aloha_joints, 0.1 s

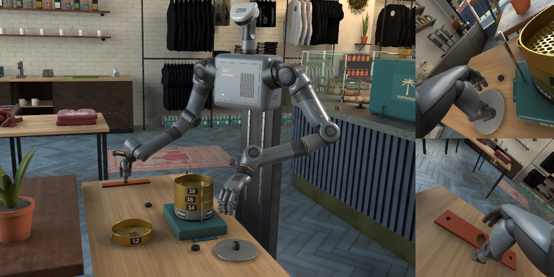R joints -13 24 3 81 -9 -84 124, 302 -565 44, 7 -4 -100, -57 -82 -1, 72, tips 17 2 123, 28 91 124, 6 91 124, -17 91 121. L joints -4 42 -41 109 -10 -48 61, 483 196 134, 12 -1 -99, -99 2 -12, 54, tips 17 -11 123, 27 -82 125, 6 -82 125, -16 -82 121. Torso joints 845. Base. Camera 1702 960 746, -79 -56 -23, -58 81 2
[-0.072, 0.729, -0.723, 1.904, -0.177, -0.846, 1.061, 0.56, 0.017, -0.011, 0.123, 0.027, -0.082, 0.125, 0.006, -0.082, 0.125, -0.016, -0.082, 0.121, -0.232, 0.414, 0.048, 1.408, -0.155, -1.471, 2.161, 0.75, 0.017, 0.002, 0.123, 0.028, 0.091, 0.124, 0.006, 0.091, 0.124, -0.017, 0.091, 0.121, 0.845, 0.000, 0.000, 0.000]

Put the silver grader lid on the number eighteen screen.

[-0.006, 0.695, -0.701, 1.746, -0.101, -0.822, 1.062, 0.56, 0.017, -0.012, 0.123, 0.027, -0.081, 0.125, 0.006, -0.082, 0.124, -0.015, -0.081, 0.121, -0.232, 0.415, 0.048, 1.407, -0.154, -1.471, 2.161, 0.75, 0.017, 0.002, 0.123, 0.028, 0.091, 0.124, 0.006, 0.091, 0.124, -0.016, 0.091, 0.121, 0.845, 0.000, 0.000, 0.000]
